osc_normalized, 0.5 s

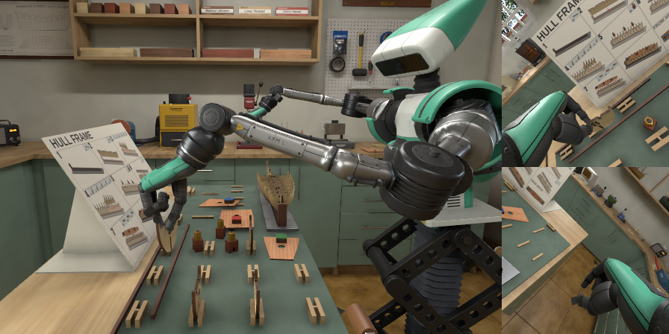R 547 -438 173, 0 0 -100, 96 28 0, 5, tips 15 33 124, 16 61 125, 6 43 74, -10 40 66, -22 39 60. L 646 380 107, 1 0 -100, -100 -2 -1, 0, tips 15 -39 124, 16 -54 125, 6 -44 66, -10 -41 58, -21 -40 53. Base. Camera 442 970 335, 8 -98 -19, -100 -8 1

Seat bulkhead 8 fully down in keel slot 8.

[0.000, 0.000, 0.000, 0.000, 0.000, 0.000, 0.90, 0.000, 0.000, 0.000, 0.000, 0.000, 0.000, 0.000, 0.000, 0.000, 0.000, 0.000, 0.000, 0.000, 0.000, 0.000, -0.229, -0.666, 0.142, -0.009, -0.021, -0.454, 1.00, 0.000, 0.000, 0.000, 0.000, 0.000, 0.000, 0.001, -0.007, -0.011, 0.000, -0.002, -0.010, -0.003, -0.007, -0.006, 0.000, 0.000, 0.000]
